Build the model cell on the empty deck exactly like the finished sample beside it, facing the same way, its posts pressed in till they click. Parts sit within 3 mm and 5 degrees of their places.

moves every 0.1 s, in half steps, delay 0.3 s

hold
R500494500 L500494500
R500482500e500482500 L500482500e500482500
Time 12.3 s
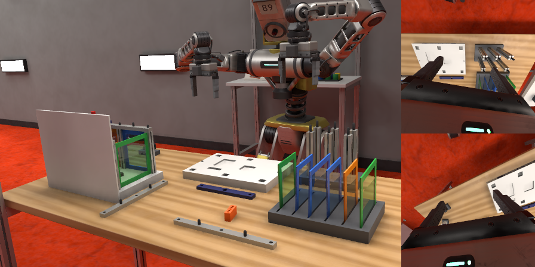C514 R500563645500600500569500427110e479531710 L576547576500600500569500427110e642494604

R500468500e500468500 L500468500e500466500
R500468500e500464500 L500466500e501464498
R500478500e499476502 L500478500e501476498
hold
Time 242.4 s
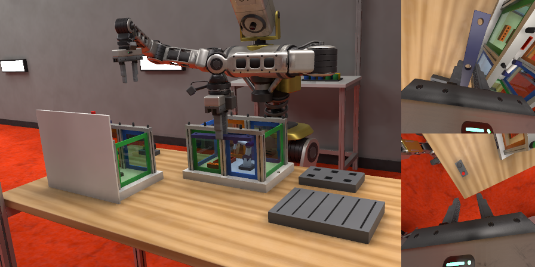C514 R426545660500600500424500435039e449521720 L511576542500600500541500591025e583525537

L500470525500476500500
L499480534500468500500
L499484546501458498500
L501488555503450499500
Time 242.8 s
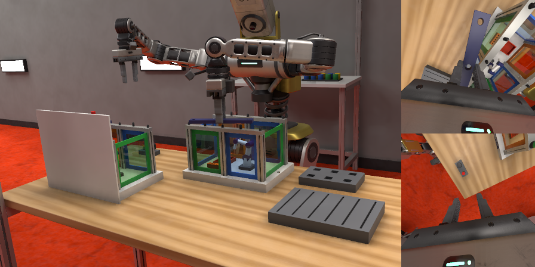C514 R426545660500600500424500435039e449521720 L511566548500600499524501597025e582521538

L501490561502442501500e489478507
L501490566500438500500e487476508
L501490566500438500500
L499490565500440500500
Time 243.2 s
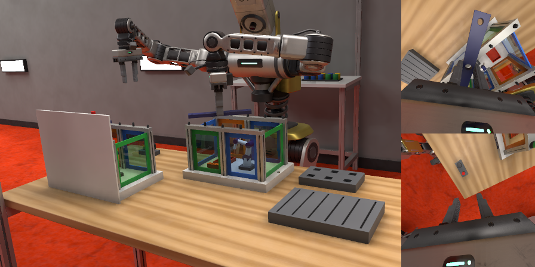C514 R426545660500600500424500435039e449521720 L511563560500600500486500599025e579517539

L499490565500438500500
L500492563502440501500
L501498559503444499500
L501512547501454498500
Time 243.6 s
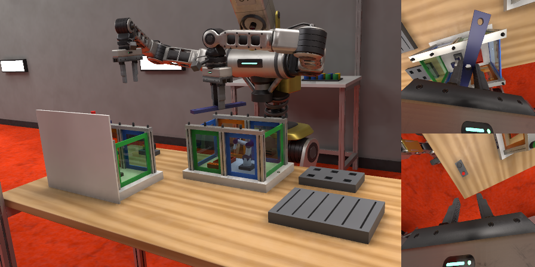C514 R426545660500600500424500435039e449521720 L511561574500600500443501582025e574513541

L499528534500468500500
L499538516500484500500
L501540504502494501500
L500526500
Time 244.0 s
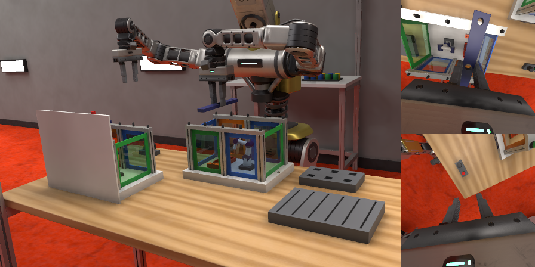C514 R426545660500600500424500435039e449521720 L511564585501600500418500558025e570511544

hold
hold
hold
L501500498498502499500
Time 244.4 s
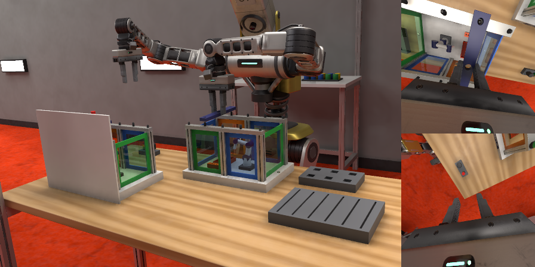C514 R426545660500600500424500434039e449521720 L511569586500600501417500555025e569514543

L501502498
L498506499500502500500
L500510500
L500510500
L500510500
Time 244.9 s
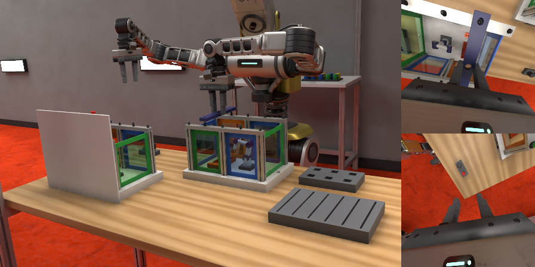C514 R426545660500600500424500435039e449521720 L511570585501600500417500556025e569514543

L500512500
L500512500
L500510500
L500510500
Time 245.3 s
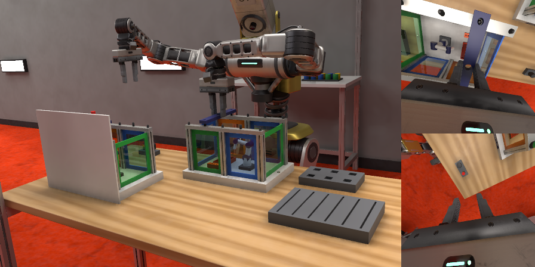C514 R426545660500600500424500435039e449521720 L511572585501600500417500557025e569515543

L500510500
L500500500500500500500
hold
hold
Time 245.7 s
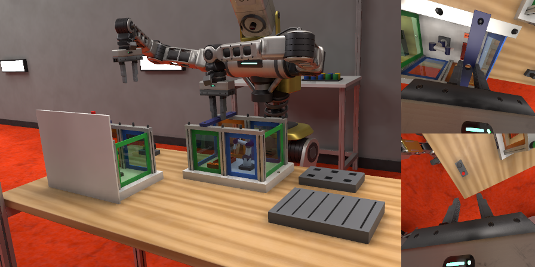C514 R426545660500600500424500435039e449521720 L511574585500600500417500556025e569516543

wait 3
L500500500500500500515
L500500500500500500513
hold
hold
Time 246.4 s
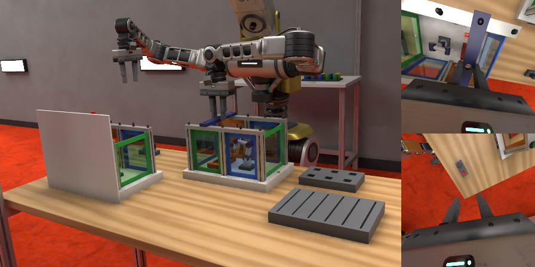C514 R426545660500600500424500435039e449521720 L511574585500600500417500556025e569516543

R500500500500500500503
R504512499500502500500 L500488500
R510528495500504500500 L500466500
R520552492500508500500 L510452489
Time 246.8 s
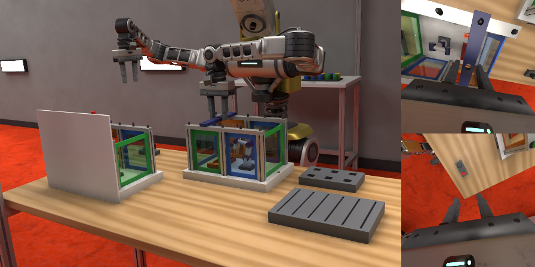C514 R426545660500600500424500435039e449521720 L511574585500600500417500556038e569516543

R527576488500512500500 L524450472
R533592484500514500500 L544456451
R537600483500516500500 L564464428
R539604483500516500500 L575470415
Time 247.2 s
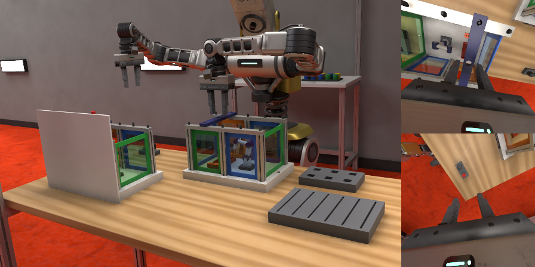C514 R429554658500600500421500438042e450525723 L512566583500600500417500556038e573512542

R539606483500516500500 L578474412
R534598486498514499500 L578476412
R527582488498512499500 L578476410
R520568492500510500500 L578476410e591512511
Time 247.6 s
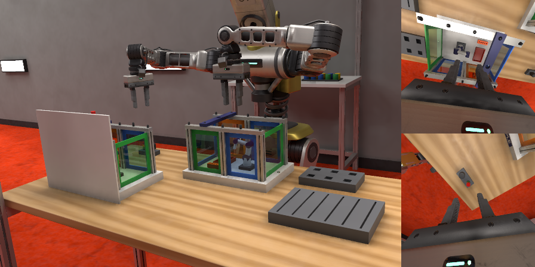C514 R437576655500600501415500448042e450530725 L527559568500600500417500556038e595514538

R513560494 L578474410
R508554496500502500500e494504494 L578474410
R503546499e496502494 L578476410
R500530500e497504497 L575478413
